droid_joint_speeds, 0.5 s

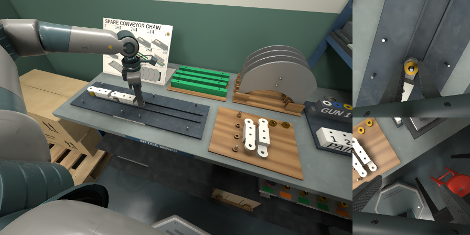R joints 129 53 -90 125 -58 106 -73, 420 -281 312, 7 -10 -99, -54 -84 4, 128. L joints 115 65 -122 111 -84 77 -10, 534 420 43, 0 0 -100, -79 -61 0, 29. Torso joints 548. Base. Head 26 48. Camera 126 35 512, 61 29 -74, 43 -90 0

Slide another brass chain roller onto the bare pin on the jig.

[0.00, 0.00, 0.00, 0.00, 0.00, 0.00, 0.00, 0.00, 0.00, 0.00, 0.00, 0.00, 0.00, 0.00, 0.00, 0.69, 0.000, 0.000, 0.000, 0.000, 0.00, 0.00]
